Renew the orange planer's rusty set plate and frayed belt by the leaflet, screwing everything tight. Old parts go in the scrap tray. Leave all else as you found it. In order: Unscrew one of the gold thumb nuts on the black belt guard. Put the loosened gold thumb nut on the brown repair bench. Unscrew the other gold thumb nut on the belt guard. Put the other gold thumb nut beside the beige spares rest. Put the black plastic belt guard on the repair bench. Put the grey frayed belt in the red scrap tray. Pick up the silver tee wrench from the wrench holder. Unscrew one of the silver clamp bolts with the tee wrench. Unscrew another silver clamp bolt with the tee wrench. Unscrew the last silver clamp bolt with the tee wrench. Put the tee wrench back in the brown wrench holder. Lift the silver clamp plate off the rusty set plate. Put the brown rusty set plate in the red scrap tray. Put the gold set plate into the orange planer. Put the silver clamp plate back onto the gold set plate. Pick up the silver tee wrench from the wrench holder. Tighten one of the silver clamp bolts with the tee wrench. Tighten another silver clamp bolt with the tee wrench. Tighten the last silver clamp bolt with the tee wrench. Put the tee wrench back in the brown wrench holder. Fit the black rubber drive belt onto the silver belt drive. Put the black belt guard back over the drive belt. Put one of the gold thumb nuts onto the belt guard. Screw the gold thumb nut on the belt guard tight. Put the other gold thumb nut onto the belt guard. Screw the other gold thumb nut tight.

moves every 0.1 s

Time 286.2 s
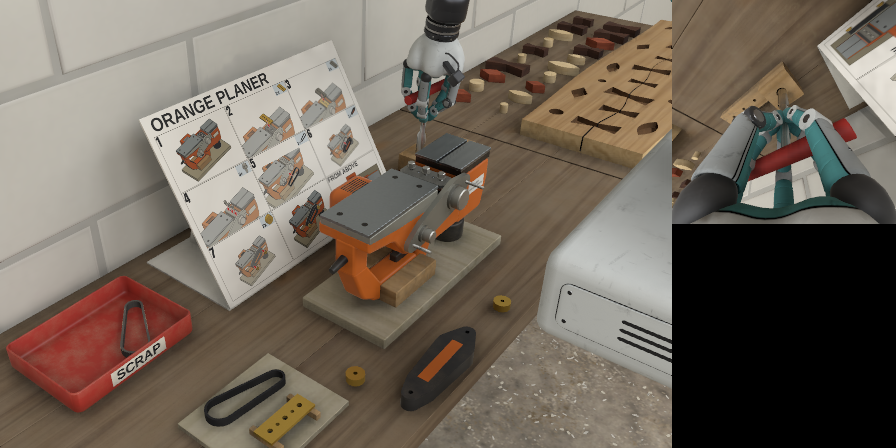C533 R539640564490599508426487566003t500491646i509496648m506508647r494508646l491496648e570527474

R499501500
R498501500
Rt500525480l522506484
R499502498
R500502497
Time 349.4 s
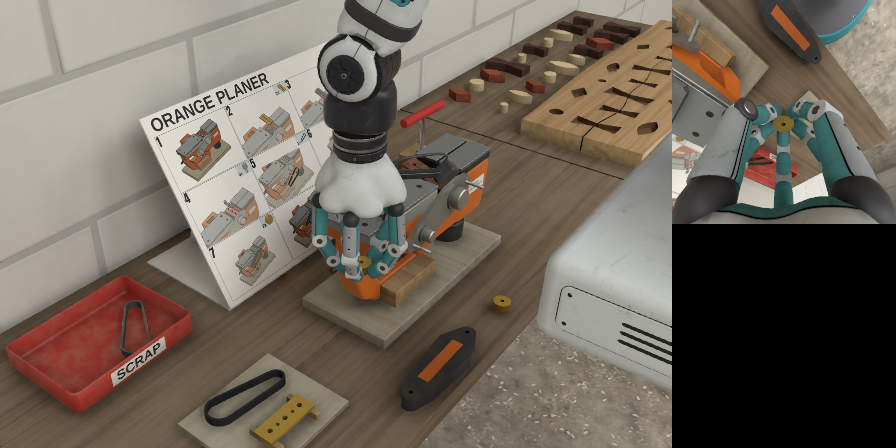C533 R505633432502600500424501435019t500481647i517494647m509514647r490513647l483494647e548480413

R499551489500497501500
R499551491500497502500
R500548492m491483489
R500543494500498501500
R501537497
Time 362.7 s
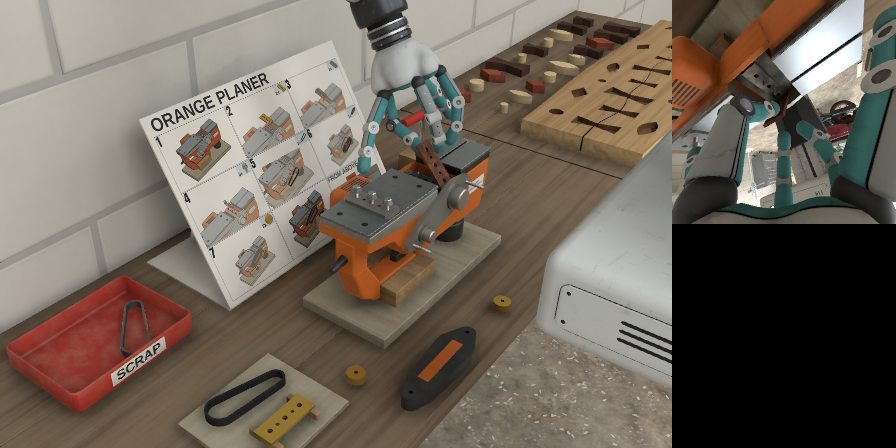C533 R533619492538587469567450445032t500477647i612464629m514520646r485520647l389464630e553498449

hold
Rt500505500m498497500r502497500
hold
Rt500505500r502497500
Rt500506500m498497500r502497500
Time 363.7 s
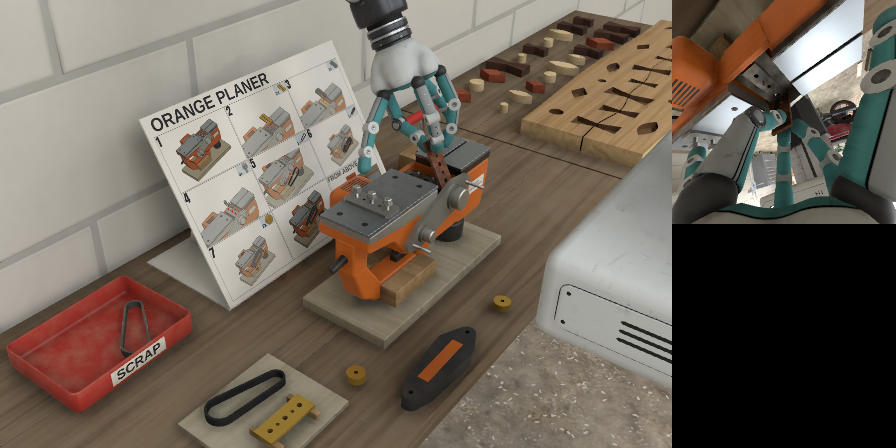C533 R533620492538587468567450445011t500492646i612464629m510513647r490513647l389464630e553498449

Rm498497500r502497500
Rm498497500r502497500
Rt500503499r502497500
Rm498497500r502497500
R500497500r503497499
R499493501r503496498
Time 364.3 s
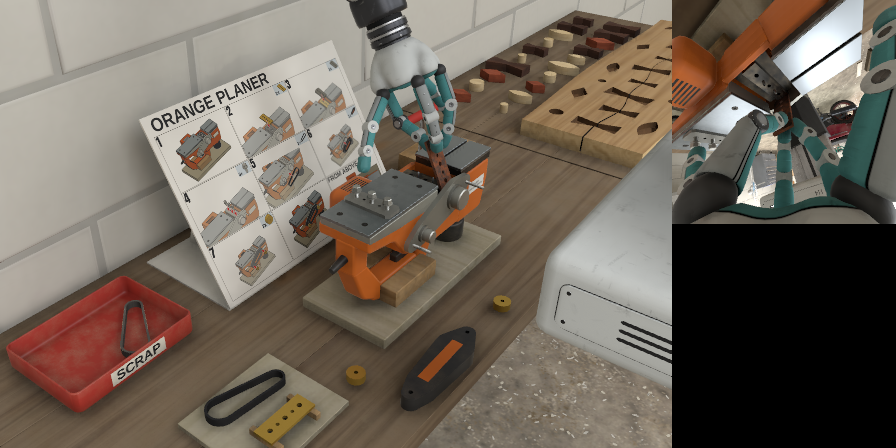C533 R533619492539587468567450445006t500494646i612464629m508511648r493511648l389464630e553498448

R498488502t500504498m498495499
R497483503t500504497m498495498
R497478502
R498475502
R499477501
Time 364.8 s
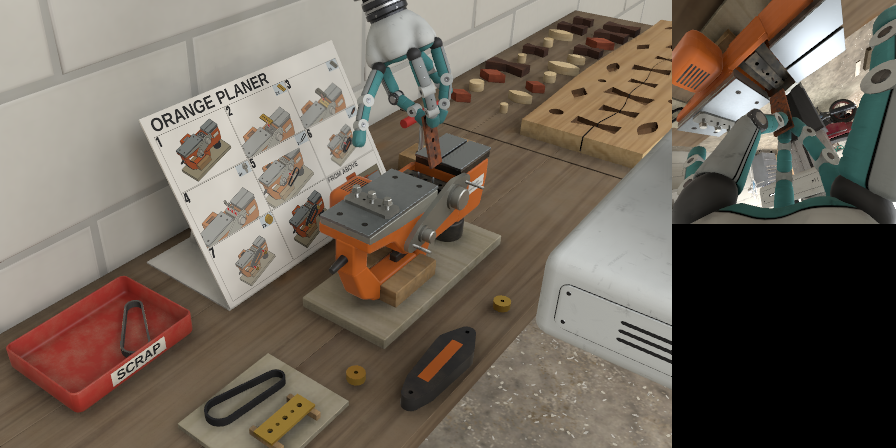C533 R531609493538587469567450445005t500494645i612464629m508510648r493511648l389464630e555494446

R499482501
R500490500
hold
R501499500
hold
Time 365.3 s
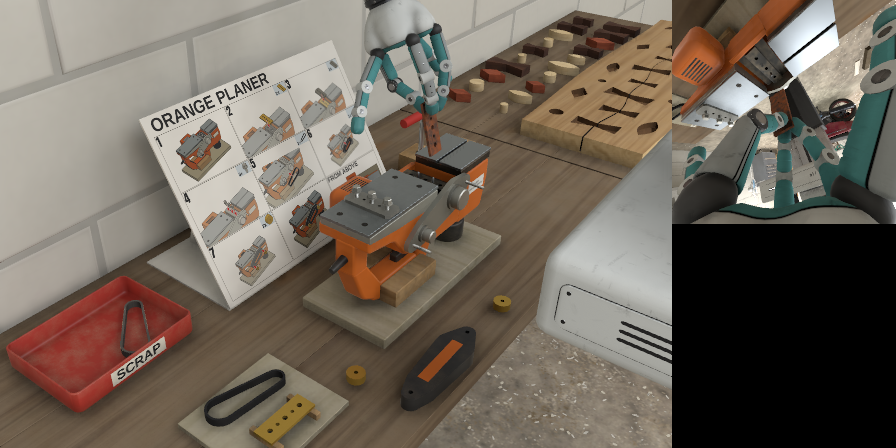C533 R530605493538587469567450445005t500494645i612464629m508510648r493511648l389464630e555493445

Rt500502499i499500500l505502504
Rt500503499i493502506l507502505
Rl507502505
Rt500505498i493502505l507502505
Rt500506497i493502505l507502505
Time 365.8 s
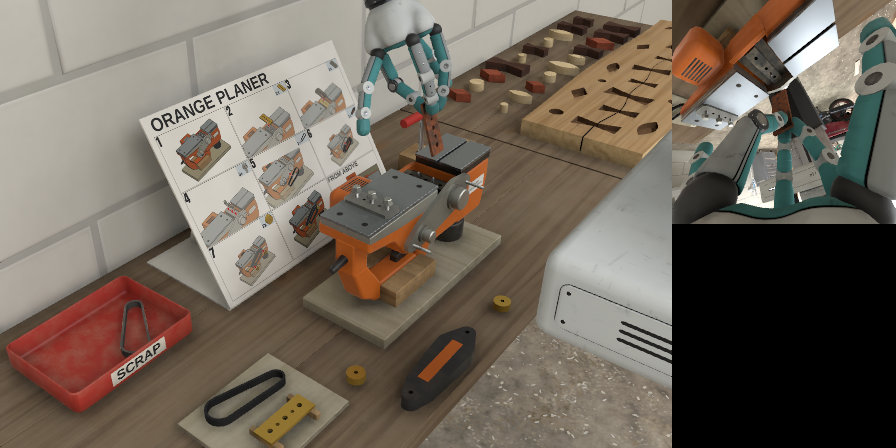C533 R530605493538587468567450445005t500494646i604466635m508510648r493511648l398467636e555493445

Rt500507496i493502505l507502504
Rt500507495i493503505l507502504
Ri493503504l507503504
Rt500506495i493503504l507503504
Ri492502504l508503504
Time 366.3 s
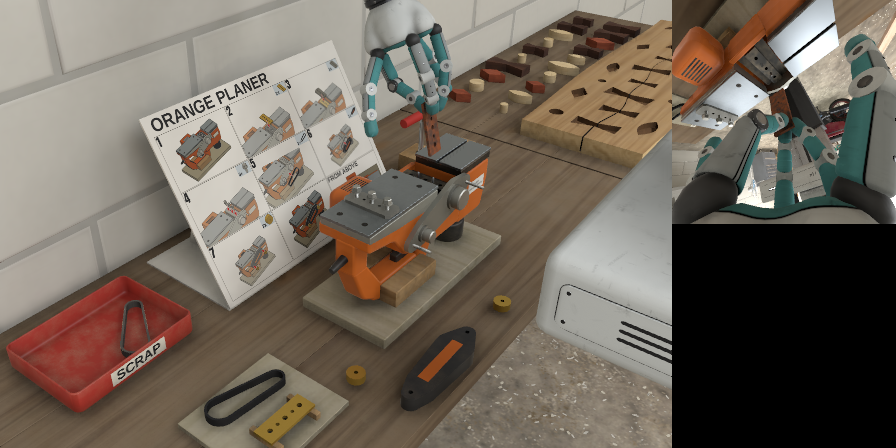C533 R530605493538587468567450445005t500495644i594470642m508511648r493511648l408471642e555493445

Rt500505496i492502504l508502503
hold
hold
Rt500501501i496501502l508503503
Rt500503500i492503503
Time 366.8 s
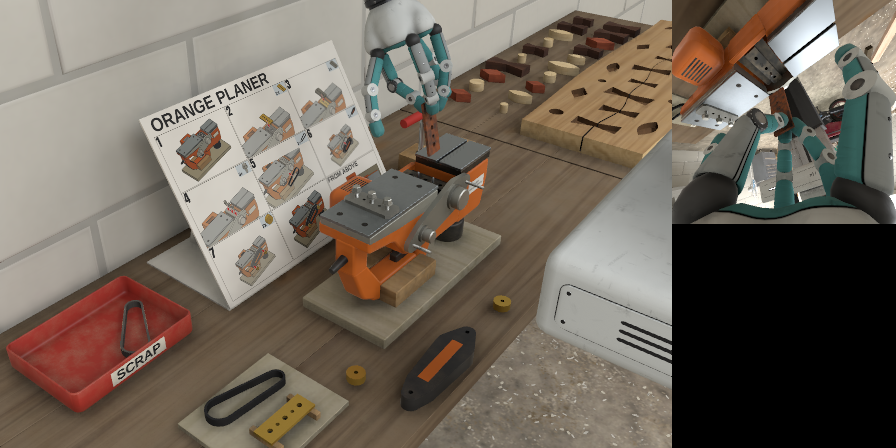C533 R530605493538587468567450445005t500494645i586472646m508510648r493511648l418473646e555493445

Rt500505499i492503503l508503503
Rt500505498i492503503l508502502
Ri492503503l508502502
Rt500505497i492503502l508503502
Rt500504496i492503502l508503502
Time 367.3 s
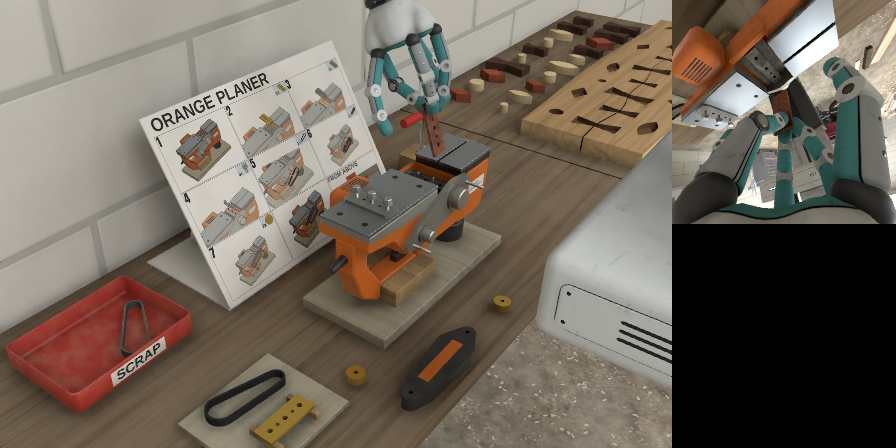C533 R530605493538587468567450445005t500495646i574476650m508510648r493511648l429477649e555493445

Rt500503497i492502502l508503501
hold
hold
R492501495497493505500
R481503491494485510500
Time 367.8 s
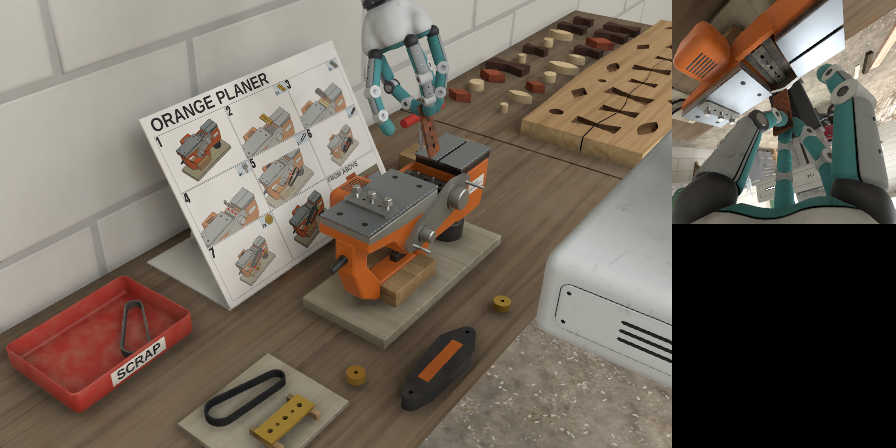C533 R529606493537587468570451449005t500494646i567478652m508510648r493511648l436479650e555493445

R470505486492476516500
R461507482491469521500
R456508479491464524500
R453508478492462525500
R451509478493460526500
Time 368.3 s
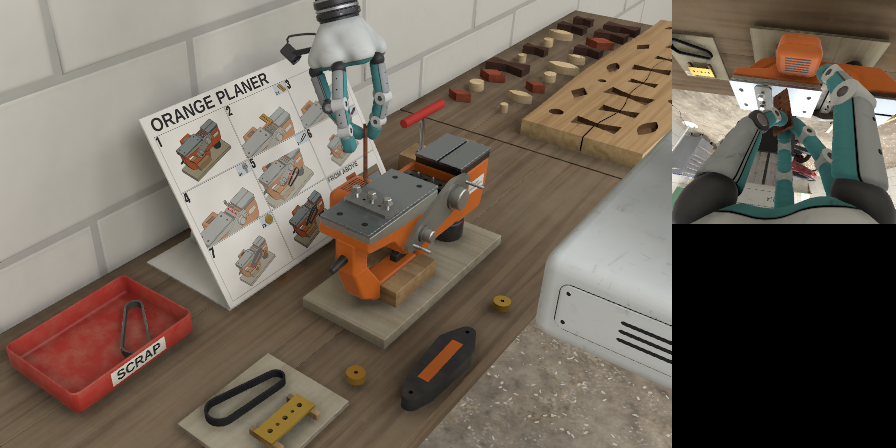C533 R505611482519594471598484513005t500494645i567478652m508510648r493511648l436479650e550492440

R450509478495459526500
R451510478497458526500
R452510478500458525500
R452510478502458525500
R451509477503458525500
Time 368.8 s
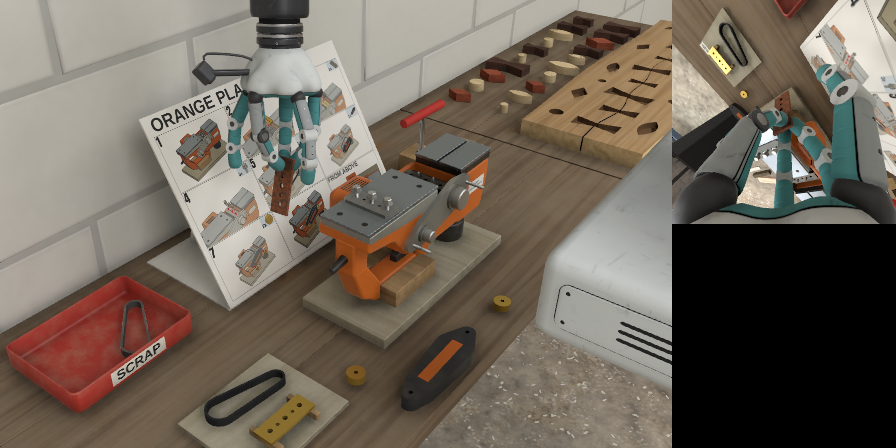C533 R478617470497597475558522579005t500494645i567478652m508510648r493511648l436479650e543494435

R451509477506458524500
R451510478508458523500
R451510478510458523500
R451510479512459523500
R451509479514459522500
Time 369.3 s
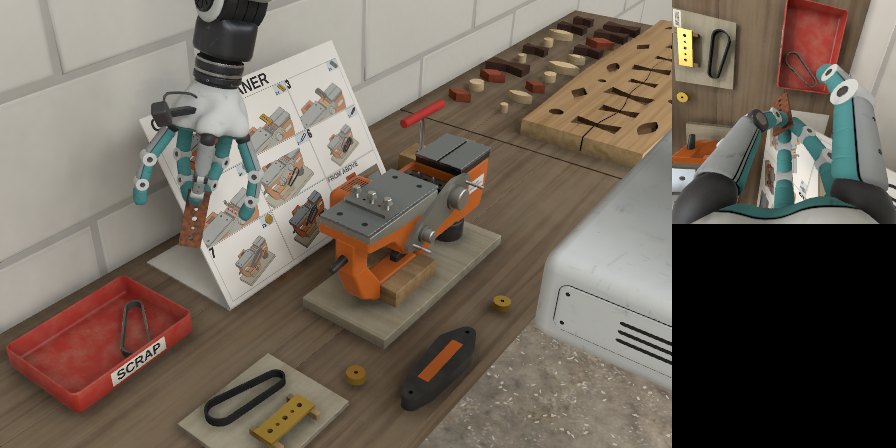C533 R453622460476595480485517597005t500494645i567478652m508510648r493511648l436479650e535498429

R452509478516459521500
R453509479518461520500
R455509480519463519500
R456509480520465518500
R457509480521467517500
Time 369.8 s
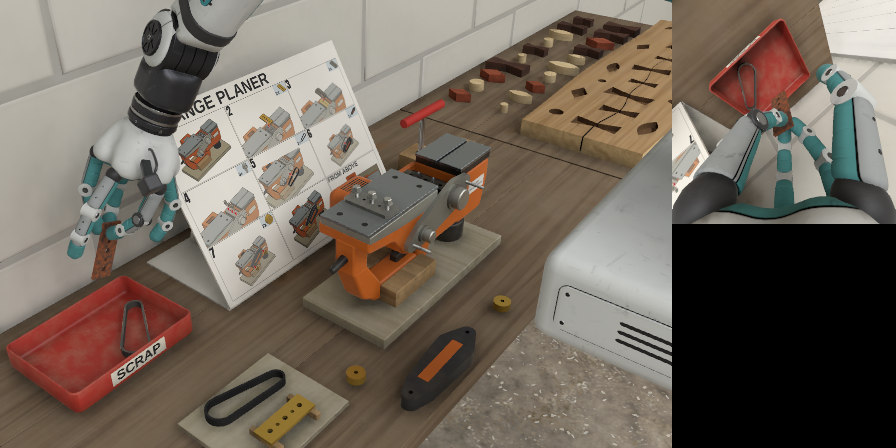C533 R424628447455588487423469556005t500494645i567478652m508510648r493511648l436479650e525506424

R458508481522468516500
R460509483522470515500
R463512484522472514500
R470523487518478511500
R479531491513485508500
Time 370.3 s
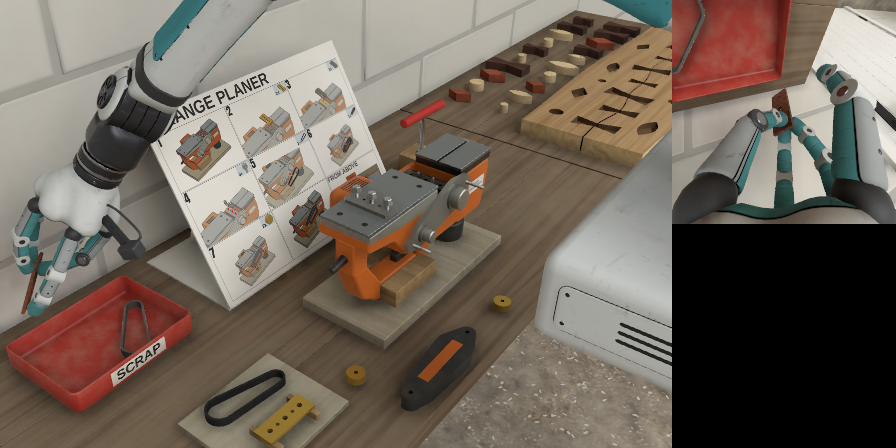C533 R405637439441580491420440499005t500494645i567478652m508510648r493511648l436479650e516518419

R490530495507492505500
R498521499
R502509501
R502502501
hold
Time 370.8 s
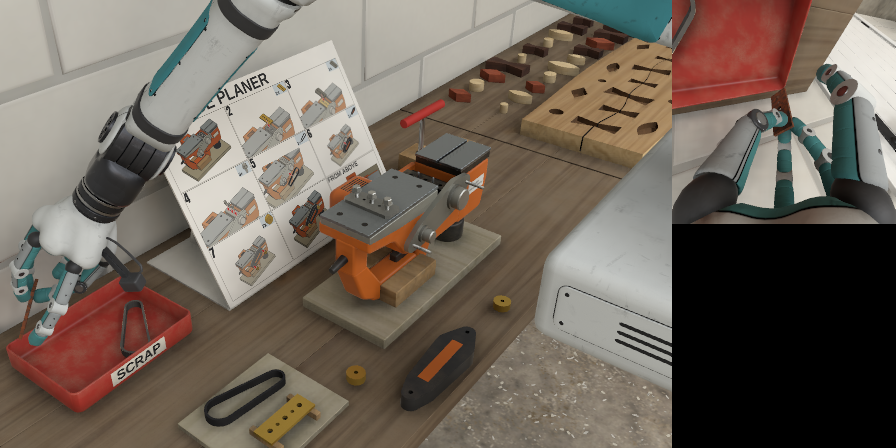C533 R403645438439578492422438493005t500494645i567478652m508510648r493511648l436479650e513526419

hold
Ri503499498l503501499
Ri492503501l508502500
Rt500504497l508502500
Rt500505497i492503501l508502500
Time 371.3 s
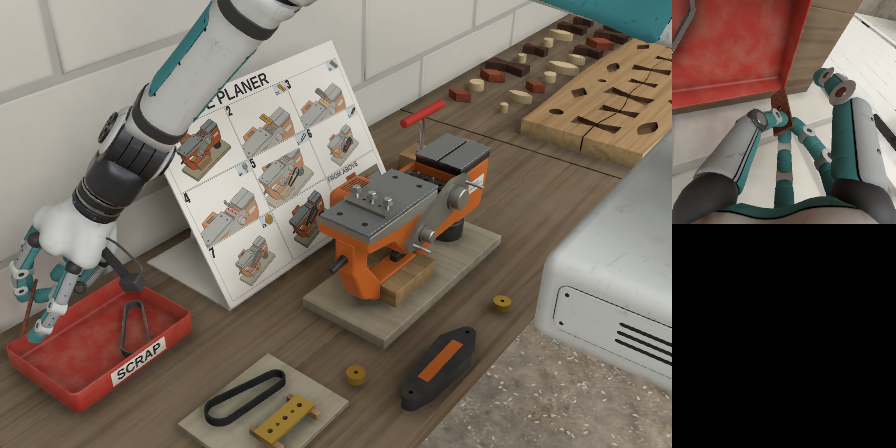C533 R403645438439578492422438493005t500494645i561480652m508510648r493511648l443481650e513526419

Ri492503500l508503500
Rt500507496i492503500l508503500
Ri492503500l508503499
Rt500508495i492503500l508503499
hold
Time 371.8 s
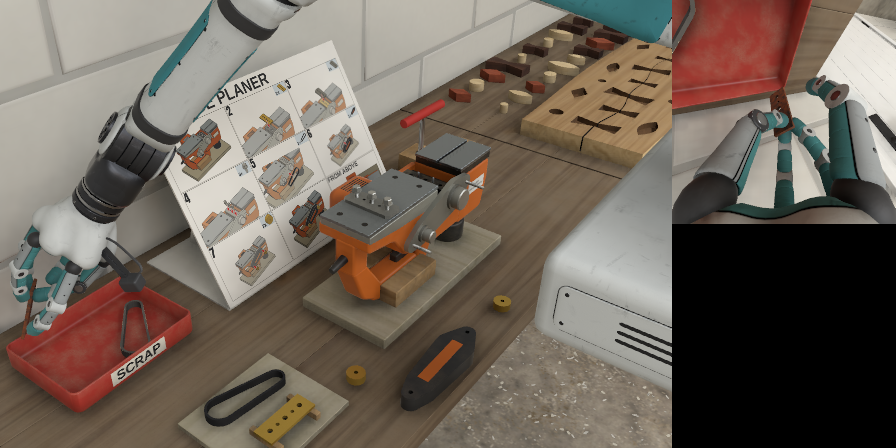C533 R403645438439578492422438493005t500496644i550484652m508511648r493511648l455485649e513526419

hold
hold
hold
R502498500
R503498500
hold
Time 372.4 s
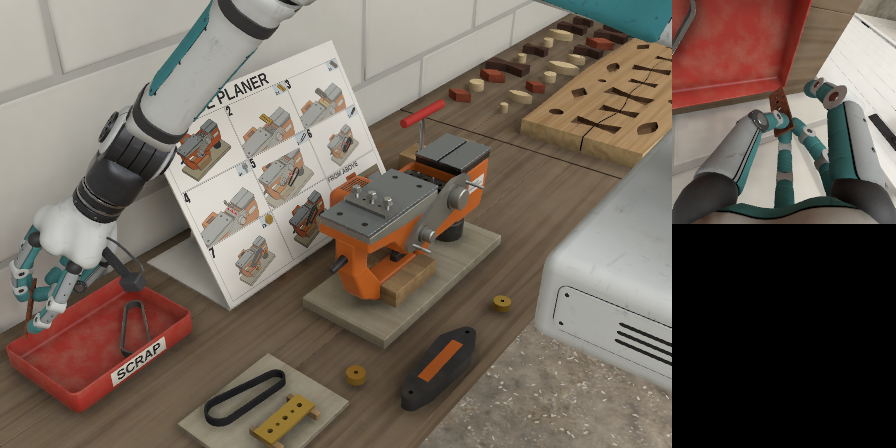C533 R403645438439578492422438493005t500496644i548485652m508511648r493512648l456486649e513526419

hold
hold
Rt500502498i492502499l507502499
Rt500501499
Ri492502499l507502499
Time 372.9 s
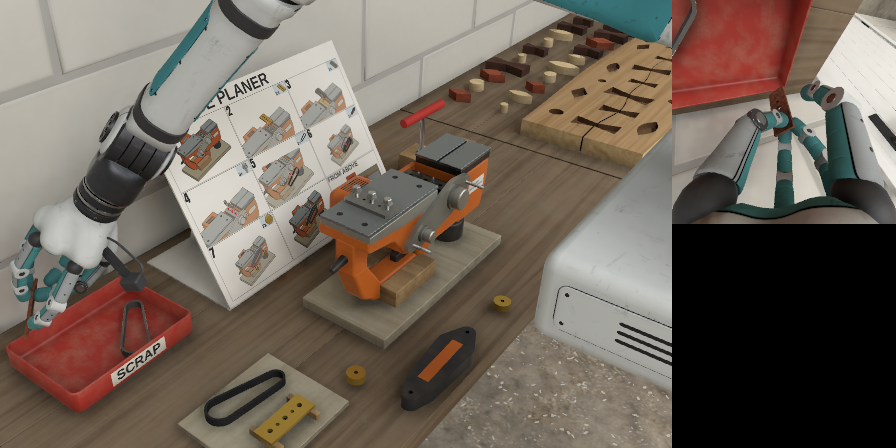C533 R403645438439578492422438493005t500495644i542486651m508510648r493511648l462488648e513526419

Rt500503498i492502499l506502499
Rt500505497i493502498l506502499
Rt500506496l505502499
Rt500508495i496502499l505502500
hold
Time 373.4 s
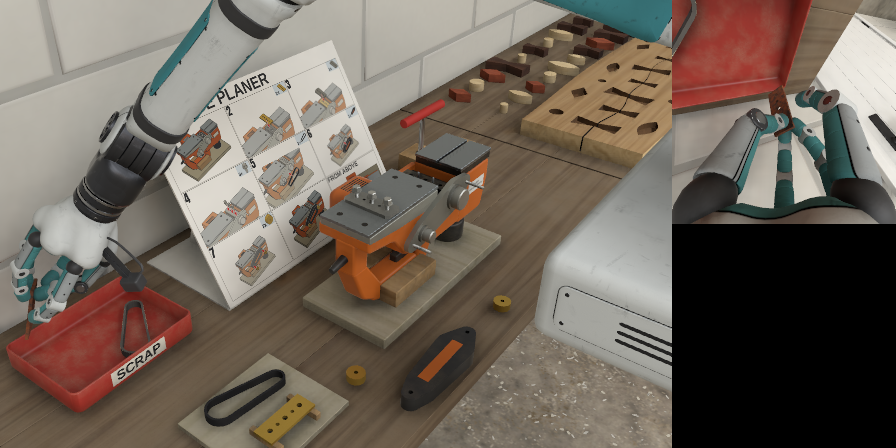C533 R403645438439578492422438493005t500496643i534489649m508511648r493512648l469490647e513526419

hold
R502504500
R503511500
R503517500
R503519500
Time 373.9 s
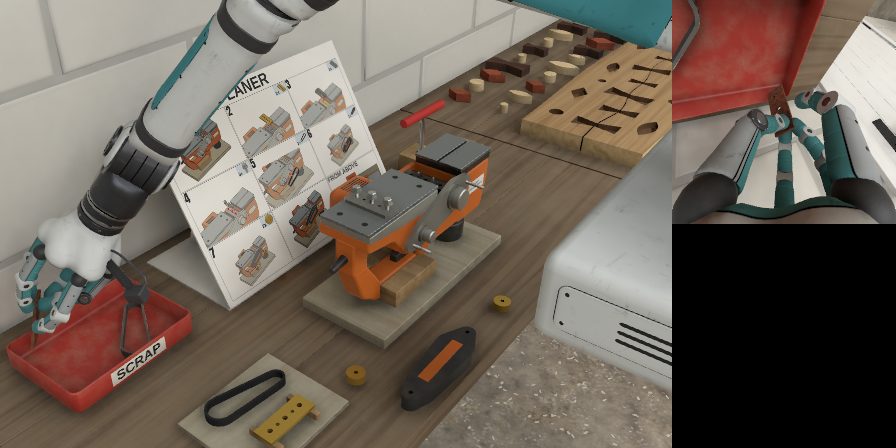C533 R403650438439579492422438493005t500497643i533490649m508511649r493512649l471491647e512529420

R503517499
R503513499
R502507500
R502505500
hold
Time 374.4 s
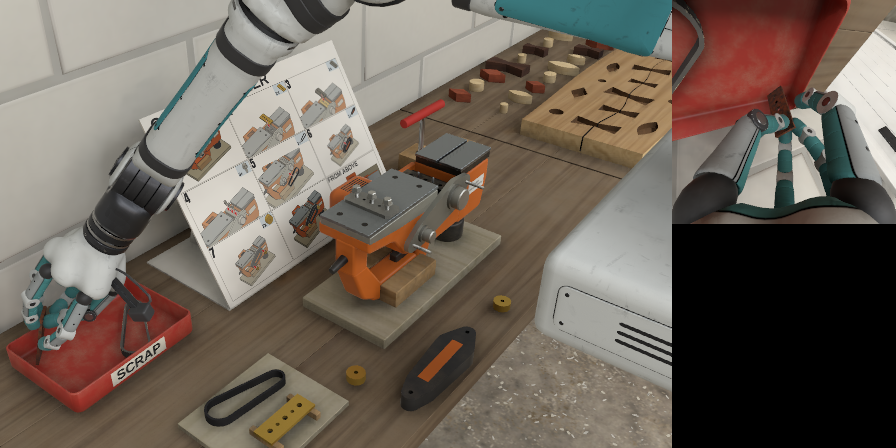C533 R404656438439578492422438493005t500497643i533490649m508511649r493512649l471491647e511534420

hold
hold
Rt500492503i499500498m502503500r498503500
Rt500494501
Rt500494501i498500498
R502499500t500494501i498501499m502503500r498503500
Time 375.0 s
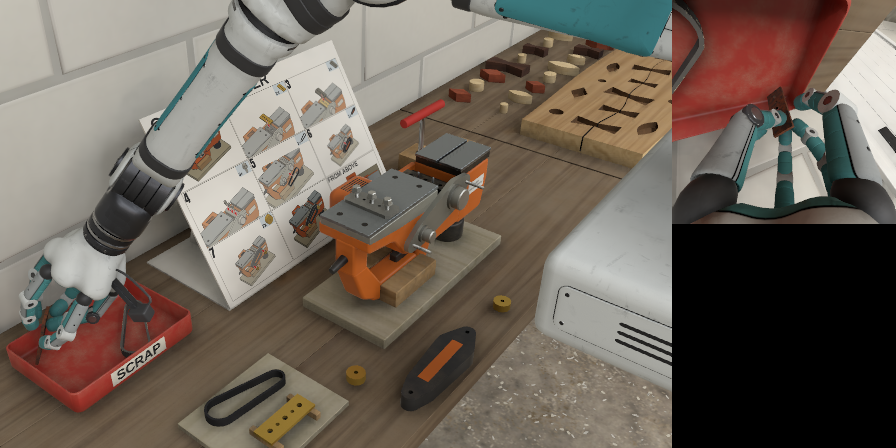C533 R404656438439578492422438493013t500490644i531490647m510514649r492515648l471491647e511534420

Rt500492503m502503500r498503500
Rm502503500r498503500
Rm502503500r498503500
Rm502503500r498503500
Rm502503500r498503500
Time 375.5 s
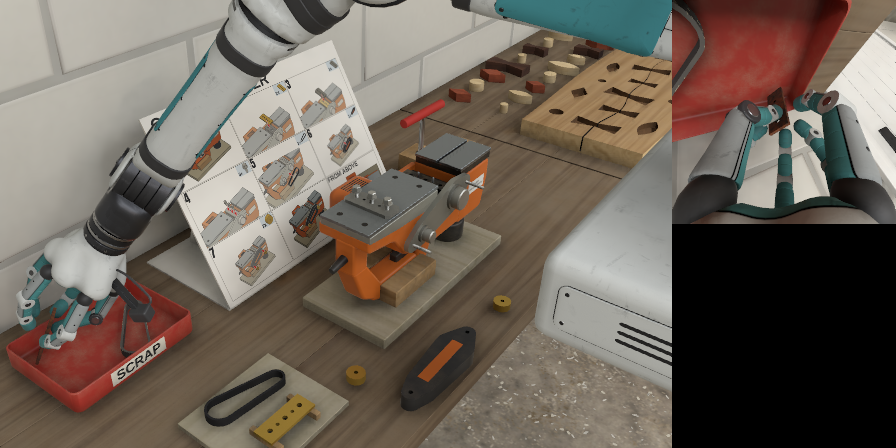C533 R404656438439578492422438493025t500483647i530491647m512518648r489519648l471491647e511534420

Rm502503500r498503500
Rt500501500m503503500r498503500
Rm503504501r497504501
R502499500500500499500m503504501r497504501
R503500499501500496500m503505501r497504501
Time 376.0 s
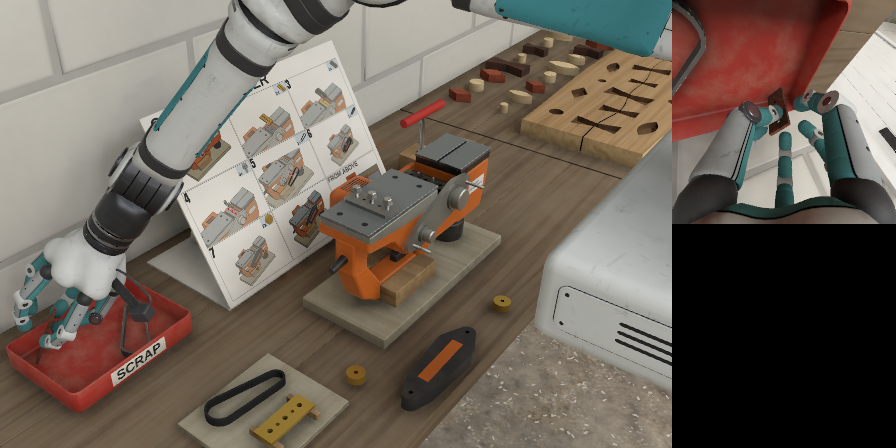C533 R404656438439579492421439493031t500484647i530491647m516522649r486523649l471491647e511534420

R505502500501499493500m503504501r497504501
R506503501502499491500m503504501r497504501
R506503502502499490500r497504501
R507504501502498490500m502502500r498503500
R509507501502498488500
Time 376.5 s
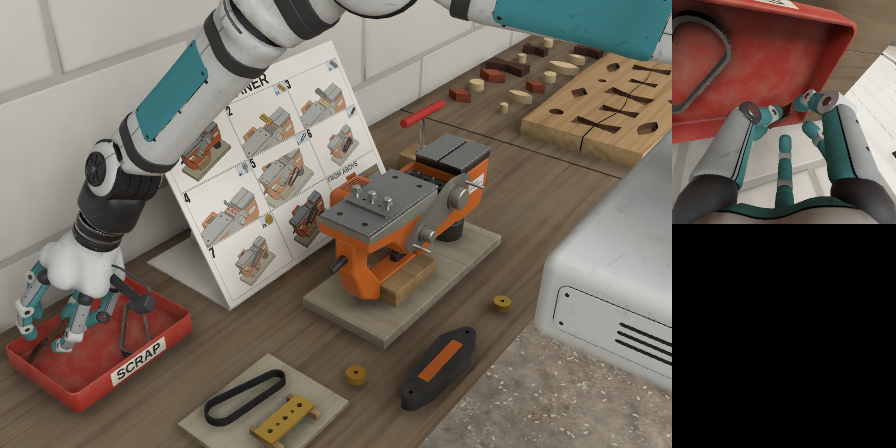C533 R407659438454589493412454489040t500484647i530491647m520527650r481529650l471491647e510536419

R508509501502499489500
R508509502502500491500
R508509502501500492500
R507508502501500493500
R508508502501500494500
